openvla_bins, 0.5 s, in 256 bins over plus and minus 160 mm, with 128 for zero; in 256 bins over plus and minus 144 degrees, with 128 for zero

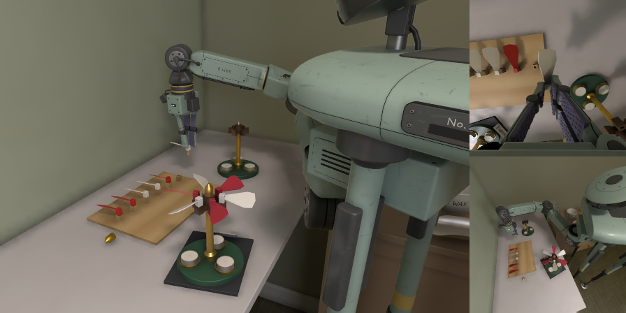R -143 -46 1065, 4 92 38, 56 -34 76, 10. Base. Camera 1362, 1 -92 -39

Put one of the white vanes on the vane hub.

206 62 158 127 144 134 13 128 128 128
